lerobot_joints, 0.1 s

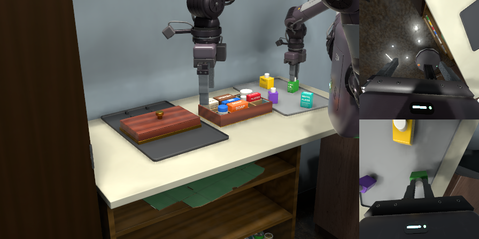R joints 18 121 -66 80 -50 36 -77, 187 -725 70, 0 0 -100, -54 -84 0, 21. L joints 159 27 -141 95 -81 56 135, 463 227 330, 0 0 -100, 0 -100 0, 110. Torso joints 702. Base. Camera 345 1234 682, 17 -91 -39, -99 -17 -4
{"right_j1.pos": 18.2, "right_j2.pos": 120.9, "right_j3.pos": -65.6, "right_j4.pos": 79.6, "right_j5.pos": -50.4, "right_j6.pos": 36.2, "right_j7.pos": -76.9, "right_grip.pos": 19, "left_j1.pos": 158.7, "left_j2.pos": 27.2, "left_j3.pos": -140.6, "left_j4.pos": 95.4, "left_j5.pos": -80.9, "left_j6.pos": 55.6, "left_j7.pos": 135.0, "left_grip.pos": 100, "t1.pos": 701.8, "forward.pos": 0.0, "left.pos": 0.0, "turn_left.pos": 0.0}

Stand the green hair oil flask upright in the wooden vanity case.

{"right_j1.pos": 18.3, "right_j2.pos": 122.7, "right_j3.pos": -65.0, "right_j4.pos": 80.4, "right_j5.pos": -51.0, "right_j6.pos": 37.0, "right_j7.pos": -77.0, "right_grip.pos": 16, "left_j1.pos": 158.8, "left_j2.pos": 27.3, "left_j3.pos": -140.6, "left_j4.pos": 95.5, "left_j5.pos": -80.9, "left_j6.pos": 55.5, "left_j7.pos": 135.0, "left_grip.pos": 100, "t1.pos": 701.9, "forward.pos": 0.1, "left.pos": 0.0, "turn_left.pos": 0.0}
